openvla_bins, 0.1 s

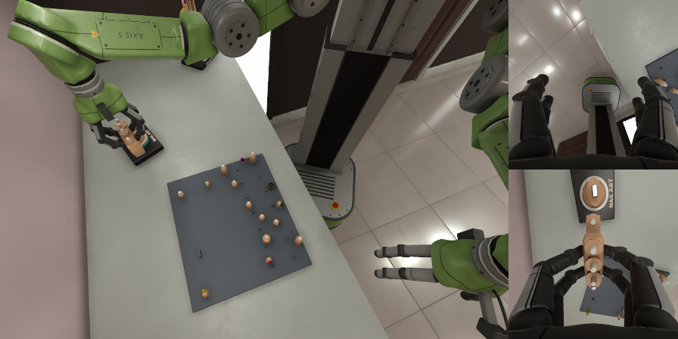R -320 -86 583, 1 49 87, 81 -52 28, 19, tips 19 -16 145, 18 18 145, -18 18 145, -18 -17 145. L 311 192 429, 1 48 88, -97 -20 13, 126, tips 18 74 147, 18 -74 147, -18 -74 147, -18 74 147. Base. Camera 638, -1 -48 -87

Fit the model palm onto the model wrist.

118 115 134 129 126 125 8 128 128 128 128 128 128 128 128 128 128 128 128 128 128 128 128 128 128 255 128 128 128 128 128 128 128 128 128 128 128 128 128 128 128
